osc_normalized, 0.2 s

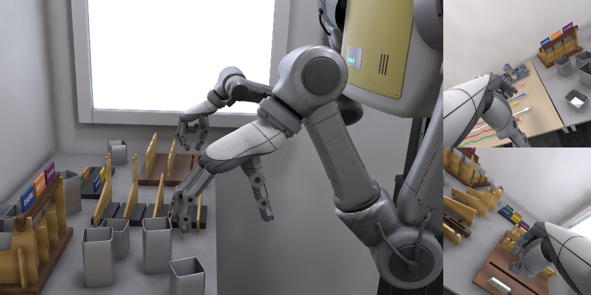R 359 -539 122, 3 -2 -100, 98 -21 3, 14, tips 16 35 134, 25 65 135, 7 65 135, -11 43 71. L 444 199 261, 0 0 -100, -100 0 0, 104, tips 9 10 133, 25 -112 135, 6 -113 135, -11 -113 131. Base. Camera 599 776 560, -23 -92 -31, -97 23 4

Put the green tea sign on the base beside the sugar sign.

[0.286, 0.032, 0.087, 0.017, 0.010, -0.001, 0.73, 0.000, 0.000, 0.000, 0.000, 0.000, 0.000, 0.000, 0.000, 0.000, 0.000, 0.000, 0.000, 0.002, -0.001, -0.001, 0.000, 0.000, 0.000, -1.00, 0.000, 0.000, 0.000, 0.000, 0.000, 0.000, 0.000, 0.000, 0.000, 0.000, 0.000, 0.000, 0.000, 0.000, 0.000]
